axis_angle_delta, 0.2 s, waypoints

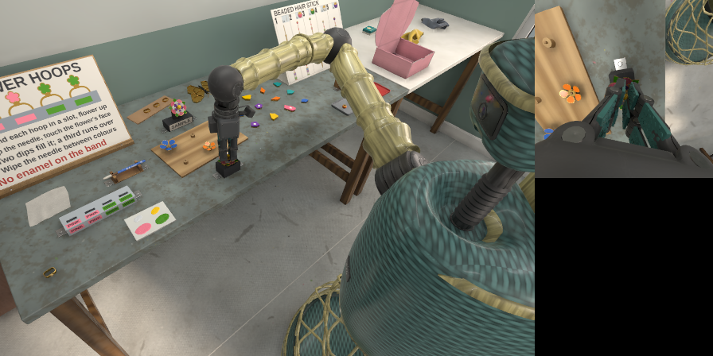R 568 -281 72, 0 -1 -100, -41 91 0, 8. Base. Camera 391 396 706, 5 -69 -72, -99 -15 7

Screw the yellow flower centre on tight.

position: 0.0 -0.1 0.1; rotation: 0.00 0.00 -1.00 13.5; gripper: 0.5
